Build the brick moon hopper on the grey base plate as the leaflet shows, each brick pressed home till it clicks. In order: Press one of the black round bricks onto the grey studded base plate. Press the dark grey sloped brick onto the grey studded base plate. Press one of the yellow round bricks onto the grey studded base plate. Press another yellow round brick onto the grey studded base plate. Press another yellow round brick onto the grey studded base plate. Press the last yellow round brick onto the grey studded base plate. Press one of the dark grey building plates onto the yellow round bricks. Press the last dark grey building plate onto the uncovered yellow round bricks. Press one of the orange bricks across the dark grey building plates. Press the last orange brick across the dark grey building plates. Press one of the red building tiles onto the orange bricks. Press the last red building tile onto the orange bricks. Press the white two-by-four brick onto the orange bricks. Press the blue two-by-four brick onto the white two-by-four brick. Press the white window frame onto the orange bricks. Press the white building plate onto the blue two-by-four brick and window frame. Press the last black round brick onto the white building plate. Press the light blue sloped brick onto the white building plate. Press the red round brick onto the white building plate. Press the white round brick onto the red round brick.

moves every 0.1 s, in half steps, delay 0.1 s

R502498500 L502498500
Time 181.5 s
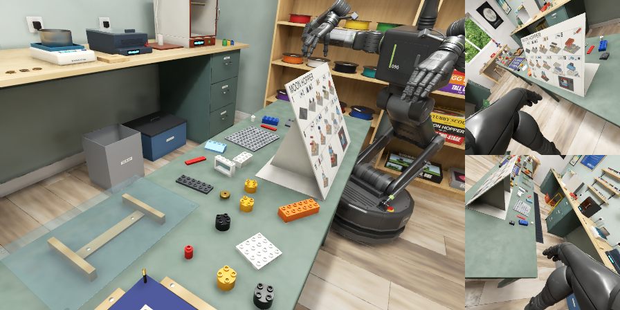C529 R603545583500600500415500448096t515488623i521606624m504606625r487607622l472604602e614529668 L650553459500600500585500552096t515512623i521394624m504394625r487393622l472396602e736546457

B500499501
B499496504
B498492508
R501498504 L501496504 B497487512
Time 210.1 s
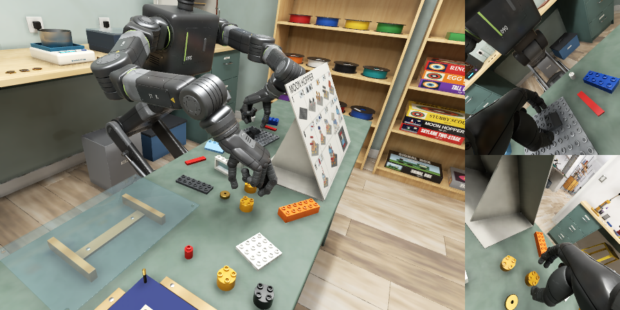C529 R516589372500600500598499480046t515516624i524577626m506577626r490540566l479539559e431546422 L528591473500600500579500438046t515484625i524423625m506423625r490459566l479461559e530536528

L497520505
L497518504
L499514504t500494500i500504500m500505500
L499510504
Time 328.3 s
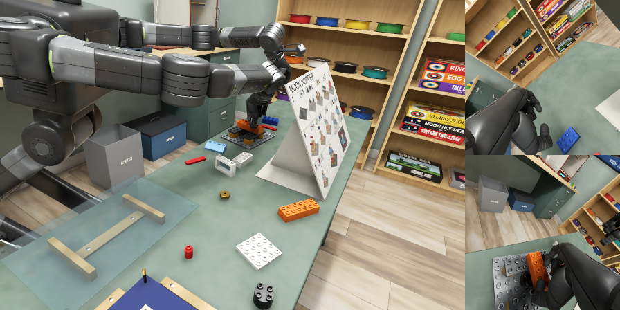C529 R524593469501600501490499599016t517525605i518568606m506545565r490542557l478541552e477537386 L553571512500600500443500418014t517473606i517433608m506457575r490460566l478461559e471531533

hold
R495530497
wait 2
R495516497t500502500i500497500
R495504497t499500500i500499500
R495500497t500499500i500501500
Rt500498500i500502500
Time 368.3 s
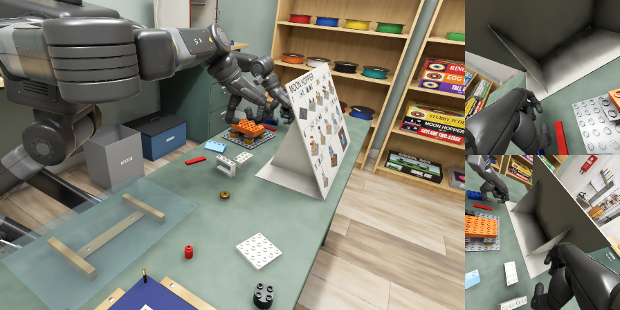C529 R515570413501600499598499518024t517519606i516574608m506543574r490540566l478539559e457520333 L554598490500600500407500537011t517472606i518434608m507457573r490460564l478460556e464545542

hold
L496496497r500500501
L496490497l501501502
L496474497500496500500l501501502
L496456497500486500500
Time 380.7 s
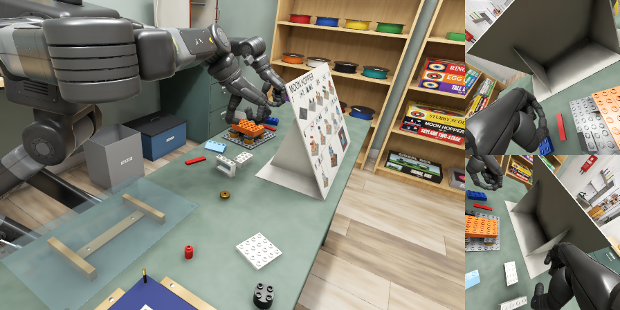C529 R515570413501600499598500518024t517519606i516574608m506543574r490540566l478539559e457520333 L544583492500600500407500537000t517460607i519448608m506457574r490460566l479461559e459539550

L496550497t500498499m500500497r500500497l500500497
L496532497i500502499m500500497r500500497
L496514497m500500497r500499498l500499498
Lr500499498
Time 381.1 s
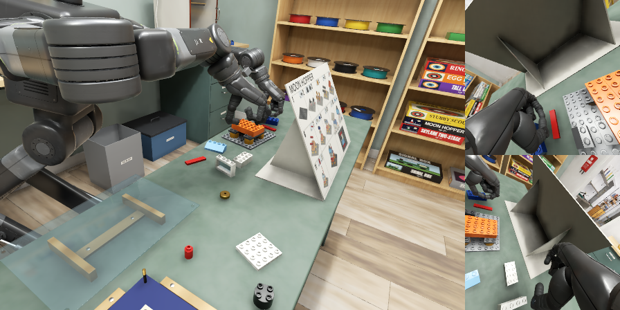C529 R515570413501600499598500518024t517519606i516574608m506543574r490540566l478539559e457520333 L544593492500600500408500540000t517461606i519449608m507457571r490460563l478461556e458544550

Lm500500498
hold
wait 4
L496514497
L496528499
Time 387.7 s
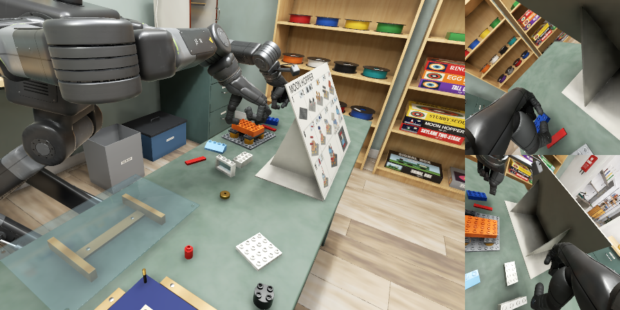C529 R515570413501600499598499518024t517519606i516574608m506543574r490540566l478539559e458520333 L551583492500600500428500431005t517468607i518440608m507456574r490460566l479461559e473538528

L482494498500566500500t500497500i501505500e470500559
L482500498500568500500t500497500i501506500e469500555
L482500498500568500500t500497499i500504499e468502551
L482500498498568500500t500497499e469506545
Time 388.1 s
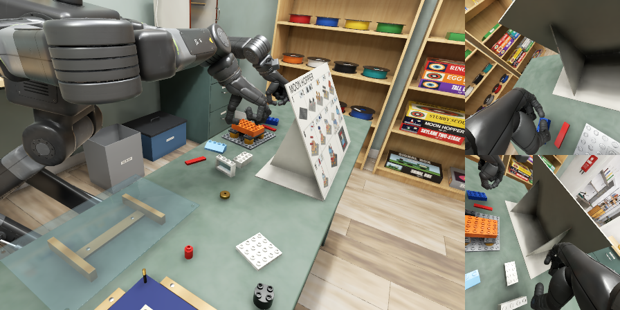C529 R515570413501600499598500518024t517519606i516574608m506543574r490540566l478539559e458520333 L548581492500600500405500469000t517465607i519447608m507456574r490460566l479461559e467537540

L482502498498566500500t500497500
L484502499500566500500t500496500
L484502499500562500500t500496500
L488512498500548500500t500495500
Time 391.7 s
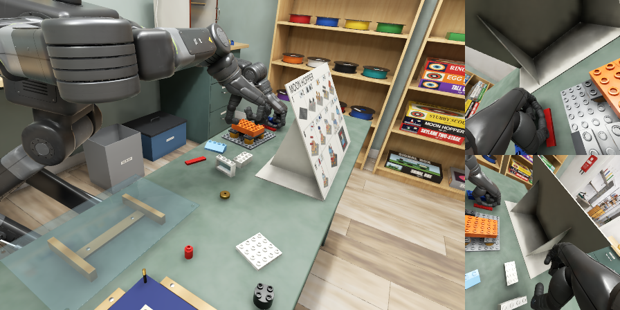C529 R515570413501600499598499518024t517519606i516574608m506543574r490540566l478539559e458520333 L549604492500600500409500540000t517461605i520450606m507456567r490458559l478460554e461548545

L509500498m500499499
L500496498
L498488498
L496476497i501503498
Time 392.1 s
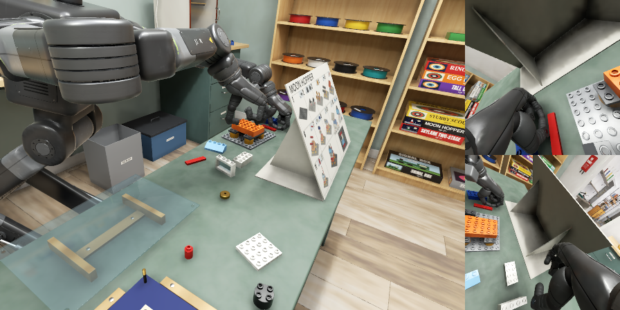C529 R515570413501600499598500518024t517519606i516574608m506543574r490540566l478539559e458520333 L553605492500600500409500540000t517460606i519450607m507455565r490458558l478459553e463549543

L496462497t500500499i500498499m500500502r500501501l501501501
L496458497t500507501i499489501m499499504r501502503l501501504e506480499
L496470497t500512501i498484500m499502508r500502507l501503504
Lt500512501i498486501m500501507r500501506l500501505
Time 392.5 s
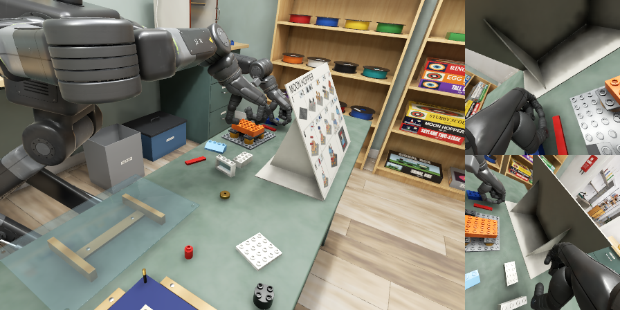C529 R515570413501600499598499518024t517519606i516574608m506543574r490540566l478539559e457520333 L553599492500600500409500540000t517462606i519446607m507455567r490459559l478460554e463546544

Lm500502504r500500504l500500504
Lm500500502r500500502l500500502
hold
L496496497r500500501
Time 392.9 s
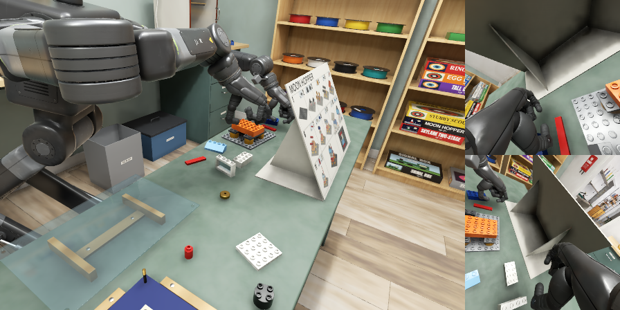C529 R515570413501600499598500518024t517519606i516574608m506543574r490540566l478539559e458520333 L553598492500600500408500540014t517473607i517432608m506457574r490460565l478461559e463545544

L496490497
L496474497500494500500
L496456499500486500500
L496450499500472498500
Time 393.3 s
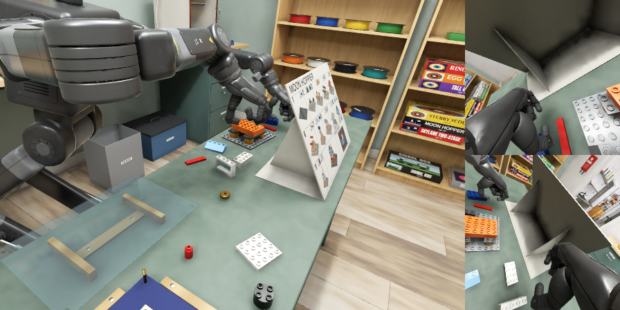C529 R515570413501600499598500518024t517519606i516574608m506543574r490540566l478539559e458520333 L553594492500600500407500538014t517474607i517432608m506457574r490460566l478461559e463544544

L495460497500456498500
L495478497500444500500
L495490497500436502500
L495498497502434502500
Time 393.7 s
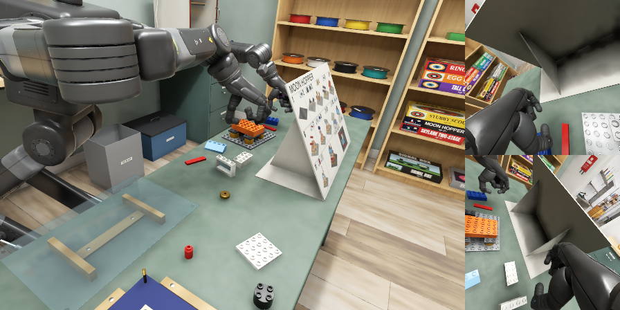C529 R515570413501600499598499518024t517519606i516574608m506543574r490540566l478539559e458520333 L552587492501600500400501507014t517474607i517432608m506457574r490460566l478461559e464540544

L495502497502434500500e524496460
L497500495500432500500
L496500497500432500500
L495502497500432500500
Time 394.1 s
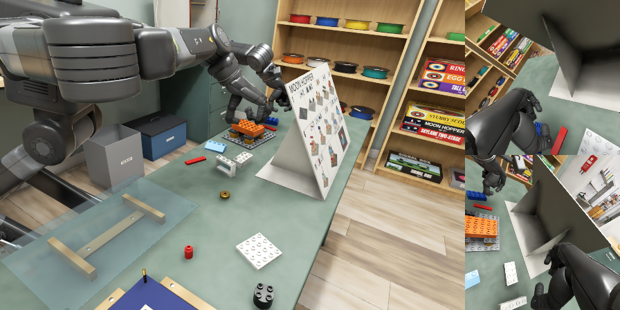C529 R515570413501600499598499518024t517519606i516574608m506543574r490540566l478539559e457520333 L552587492500600499408500461014t517474607i517432608m506457574r490460566l478461559e468539537

L495502497502436500500
L496500497502446500500
L496502497502460500500
L496508499500474500500
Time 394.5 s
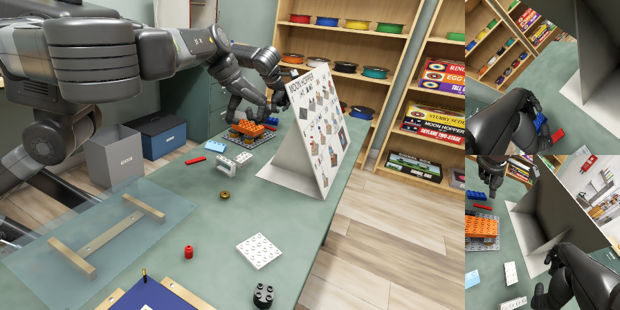C529 R515570413501600499598500518024t517519606i516574608m506543574r490540566l478539559e457520333 L552587492500600500431500428014t517474607i517432608m506457574r490460566l478461559e473540527

L496516499500488500500
L496520499e504506493
L496518497
hold
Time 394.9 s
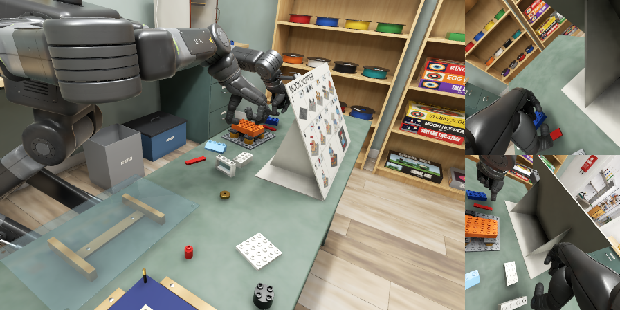C529 R515570413501600499598500518024t517519606i516574608m506543574r490540566l478539559e458520333 L552590492500600500437500422014t517474607i517432608m506457574r490460566l478461559e474541524

L498502498
hold
hold
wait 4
L496494499t500495500i500505500
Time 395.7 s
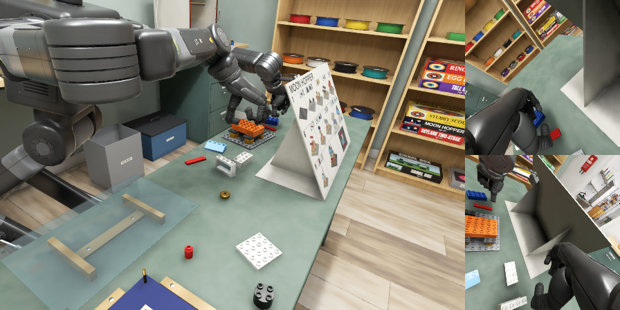C529 R515570413501600499598500518024t517519606i516574608m506543574r490540566l478539559e458520333 L552591492500600500437500422014t517474607i517432608m506457574r490460566l478461559e474541524

L496484499
L494464499500508500500i501505500
L492452498500520500500i501505500
L488456498500538500500t500499500i501505500
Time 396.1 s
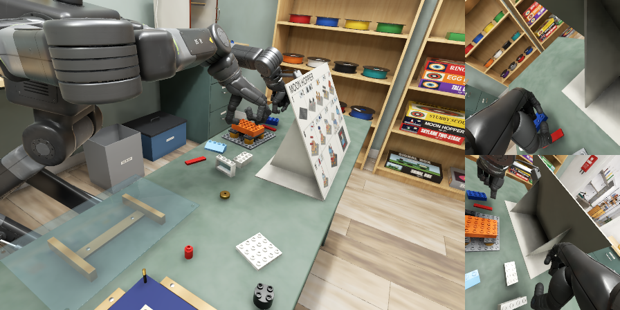C529 R515570413501600499598500518024t517519606i516574608m506543574r490540566l478539559e458520333 L552586492500600500434500425007t518469607i518437608m506457574r490460566l478461559e474540525

L486470499500552500500t500498500i500505500
L484484499500562500500t500497500i500505500e472494558
L482494498500566500500t500496500i500506500e470496557
L482500498500566500500t500496499i501506499
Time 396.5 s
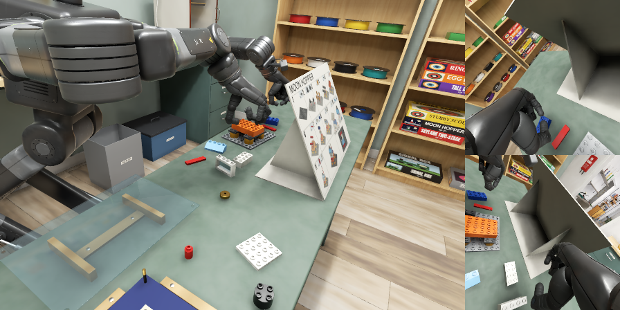C529 R515570413501600499598499518024t517519606i516574608m506543574r490540566l478539559e458520333 L549581492500600500412500453001t517466607i518443608m506457574r490460566l478461559e470537534

L482502498500568500500i501505499
L482500498498568500500t500497499
L482500498498568500500t500497500
L482500500500564500500t500497500
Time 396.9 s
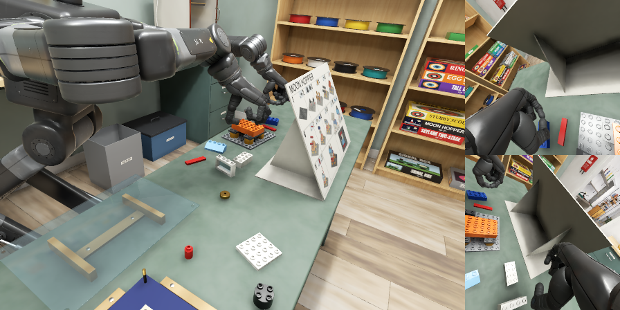C529 R515570413501600499598500518024t517519606i516574608m506543574r490540566l478539559e458520333 L546581492500600500400500499000t518462606i519449608m506457574r490460566l478461559e464537545

L484502499500560500500t500496500
L488512498498548500500t500495500e487506514
L490530498498534500500t500498499i500503499m500500499r500500499
L492548498500518500500i500503498m500500497r500500497l501499498
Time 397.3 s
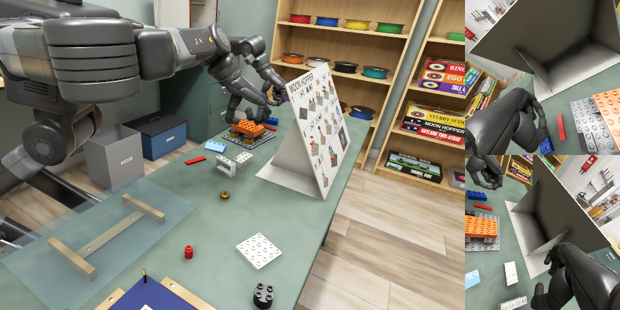C529 R515570413501600499598499518024t517519606i516574608m506543574r490540566l478539559e457520333 L544582492500600500407500536000t517459607i519448608m506457574r490460566l478461559e459538550

L494560499t501499498
L496550499m500500497r500500497l501500497
L496532497m500500497r500499498l500500498
Lr500499498l500499498
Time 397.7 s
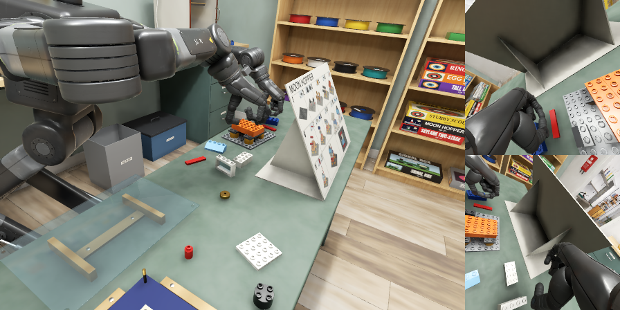C529 R515570413501600499598500518024t517519606i516574608m506543574r490540566l478539559e457520333 L543592493500600500409500541000t518460606i519449608m506456571r490460563l479461557e458542551

L496504497r500499498
Lm500500499
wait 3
Lt500498499
hold
hold
L498514498
L500528500
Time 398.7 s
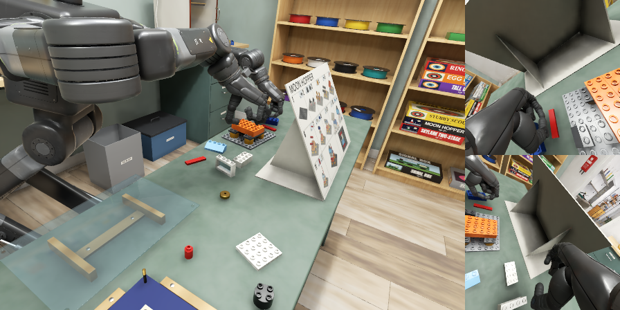C529 R515570413501600499598500518024t517519606i516574608m506543574r490540566l478539559e457520333 L543593493500600500409500540000t518460606i519449607m506456568r490459561l479460555e458543550

L498542500
L496542497
L495538497t500499499
L496528497i500501499
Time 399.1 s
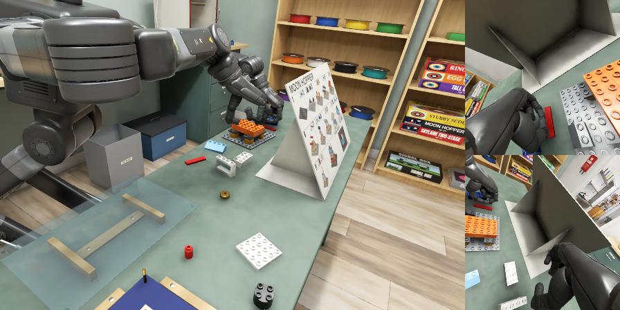C529 R515570413501600499598500518024t517519606i516574608m506543574r490540566l478539559e457520333 L544600493500600500409500540000t518460606i519449607m506456568r490459561l479460555e458546550

L496524497
L498518498
L503512496i500501500
L513512496t501496499i501502500m500500499l500500499
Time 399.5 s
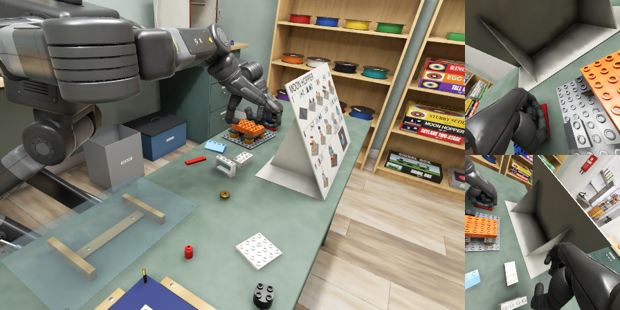C529 R515570413501600499598499518024t517519606i516574608m506543574r490540566l478539559e457520333 L544604493500600499409500540000t517461606i520450606m506456568r490459561l479460555e458548549

L527512497m500499498r500499498l500500498
L539510498i500502500e527502465
L535510499502500500500m500499498r500499498l500499498e525500466
L523510498t500495499m500500498
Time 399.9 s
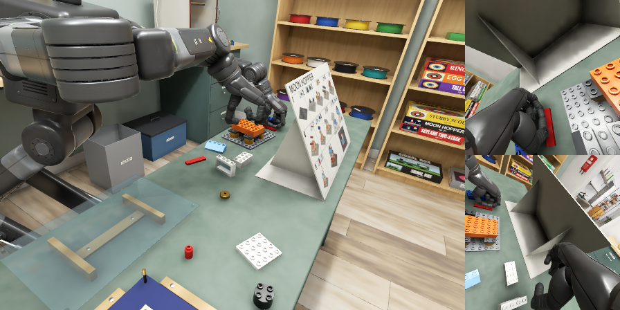C529 R515570413501600499598499518024t517519606i516574608m506543574r490540566l478539559e458520333 L549604492500600499409500540000t518461605i520450606m506456567r490458559l478460553e461548545

Li500503498r499500499
L498498498
L496488497
L498476498t501496498
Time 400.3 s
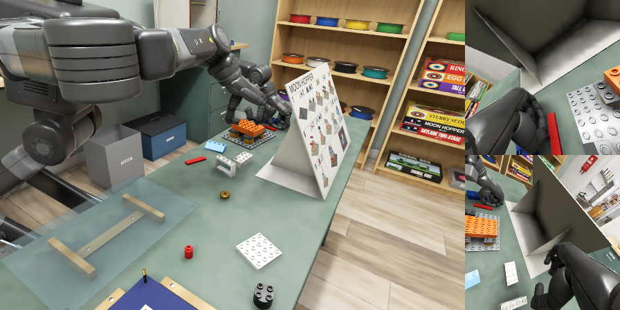C529 R515570413501600499598500518024t517519606i516574608m506543574r490540566l478539559e458520333 L553605492500600500409500541000t517460606i519450607m507456565r490458558l478459552e463548543

L498462498t501501500i500499500m500500502r500500501l501501501
L496458497t500508501i499490501m500501505r500500502l501503503
L496470497t500512501i498484500m500503506r501502507l501502506
Lt499512500i498486500m500500507
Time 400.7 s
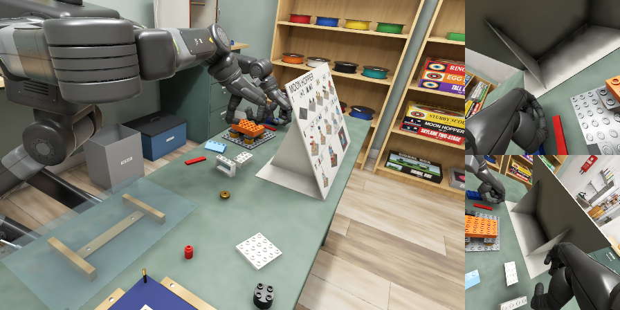C529 R515570413501600499598499518024t517519606i516574608m506543574r490540566l478539559e457520333 L553599492500600500409500540000t518462606i519447607m507456567r490458559l479460553e463545544

Lt500507500l500500504
L496500497r500500502
Lt500501500
hold
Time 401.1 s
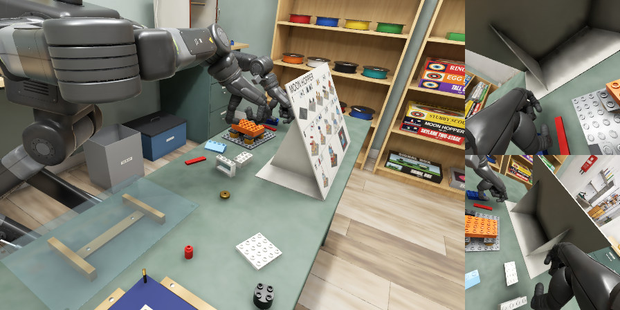C529 R515570413501600499598500518024t517519606i516574608m506543574r490540566l478539559e457520333 L553598492500600500409500540014t517474607i517433608m507456574r490460566l479461559e463545544

hold
L496494497
L496484497500498500500
L496464497500490500500
L495450497500480500500
L495454497500464500500
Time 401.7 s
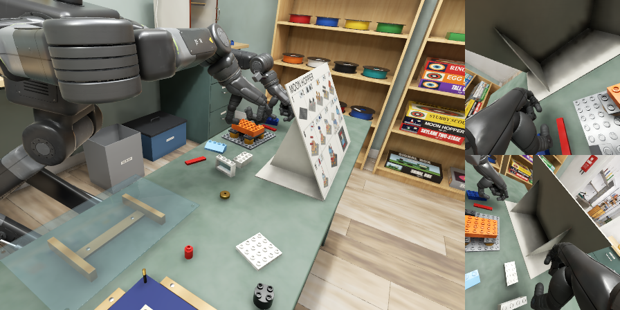C529 R515570413501600499598500518024t517519606i516574608m506543574r490540566l478539559e457520333 L553594492500600500408500538014t517474607i517433608m507456574r490460566l479461559e463544544

L496468499500450500500
L496486497502440500500e516488479
L496494497502434500500
L495500497500434500500
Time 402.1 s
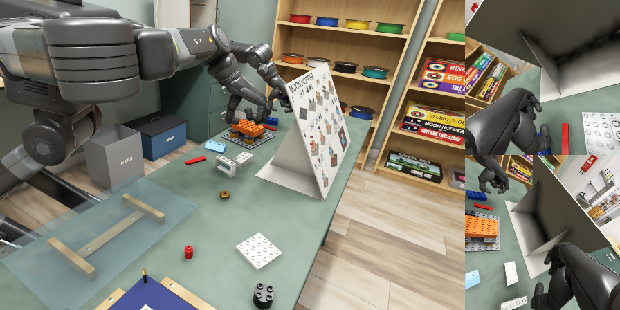C529 R515570413501600499598499518024t517519606i516574608m506543574r490540566l478539559e457520333 L553587493500600500400500507014t517474607i517433608m507456574r490460566l479461559e465540543

L495502497500432500500
L495502497500432500500
L495500497502432500500
L495500497502436500500e527498444
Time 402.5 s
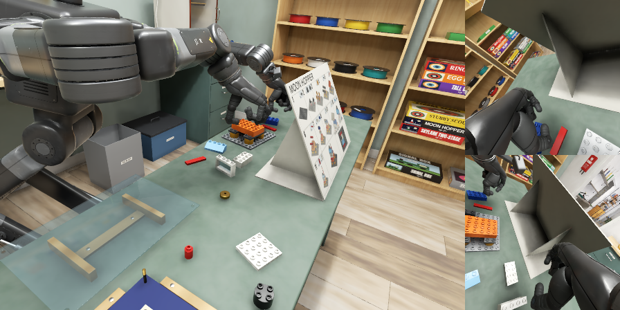C529 R515570413501600499598500518024t517519606i516574608m506543574r490540566l478539559e457520333 L552587492500600500408500461014t517474607i517433608m507456574r490460566l479461559e469540536

L495500497502440500500
L496502499500452500500
L496506497500466500500
L496514497500482500500
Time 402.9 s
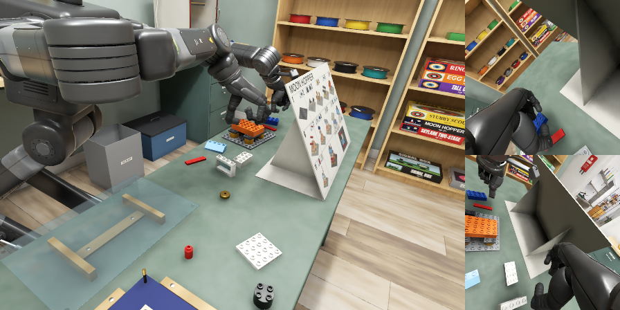C529 R515570413501600499598500518024t517519606i516574608m506543574r490540566l478539559e458520333 L552587492500600500431500428014t517474607i517433608m507456574r490460566l479461559e474539526

L496520497
L496520499
L498512500
L498506500
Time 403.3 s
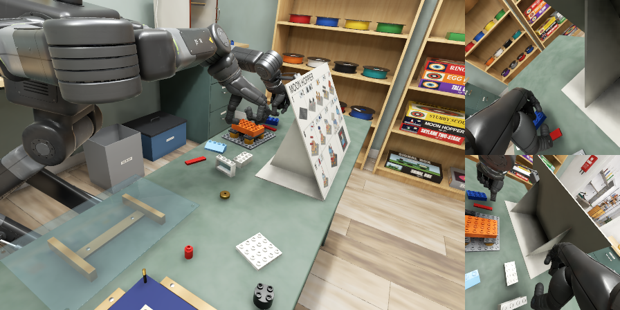C529 R515570413501600499598500518024t517519606i516574608m506543574r490540566l478539559e458520333 L552591492500600500437500422014t517474607i517433608m507456574r490460566l479461559e474541524

hold
hold
L496500497
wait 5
L496492499t500495500i500505500
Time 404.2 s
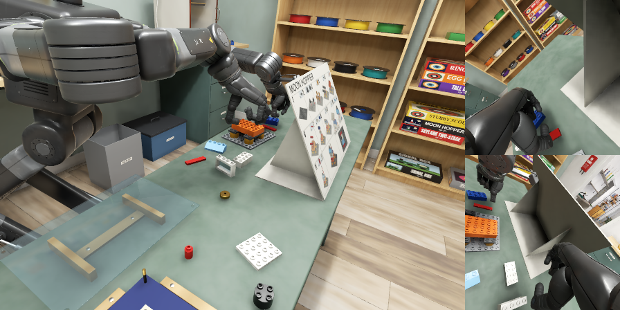C529 R515570413501600499598500518024t517519606i516574608m506543574r490540566l478539559e458520333 L552591492500600500437500422014t517474607i517433608m507456574r490460566l479461559e474542524

L496482499
L494464499500508500500i501505500
L493452496500520500500i501505500
L490454498500538500500t500499500i500505500e488476538
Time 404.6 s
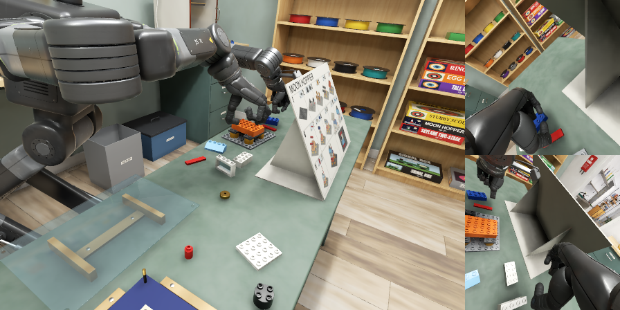C529 R515570413501600499598500518024t517519606i516574608m506543574r490540566l478539559e458520333 L552587492500600500434500425007t517469607i518438608m507456574r490460566l479461559e474540525

L486468497500552500500t500498500i500505500
L484484501500562500500t500497500i500505500
L482494498500566500500t501496500i501505500
L482500500500568500500i501505500
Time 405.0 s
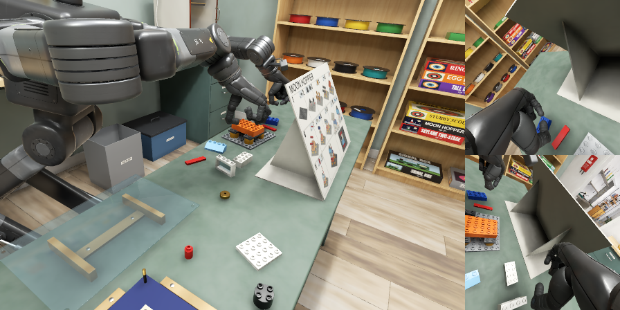C529 R515570413501600499598500518024t517519606i516574608m506543574r490540566l478539559e458520333 L549581492500600500411500454001t517466607i519444608m507456574r490460566l479461559e470536535

L482500498500568500500t500497500i500504500
L482500498498568500500t500497500i500503500e469500545
L482500497498566500500t500497500
L484500499500564500500t500496500
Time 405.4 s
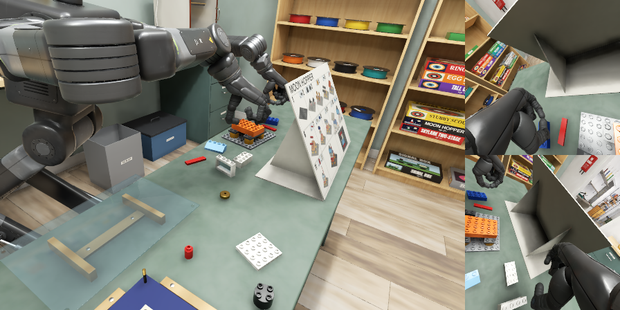C529 R515570413501600499598499518024t517519606i516574608m506543574r490540566l478539559e458520333 L546581493500600500400500499000t518463607i519448608m507456574r490460566l479461559e464537545

L484504499500562500500t500495499
R498502498 L488514500500548500500t500499499i500501499
L490528500500532500500t500498498i501503498m500500499r500500499l500500499
L493546496500518500500m500500497r500500497l500499498
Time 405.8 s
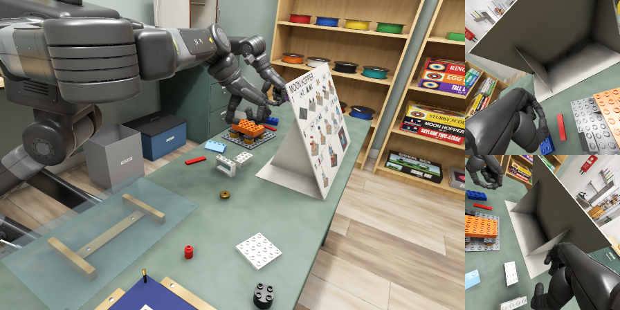C529 R515570413501600499598500517024t517519606i516574608m506543574r490540566l478539559e457520333 L544582493500600500407500536000t517461607i519448608m507456574r490460566l479461559e459538550

L495558497l501500497
L496552499m500500497r500500497l501500497
L496532499m500500497r500499498l500499498
L496514497
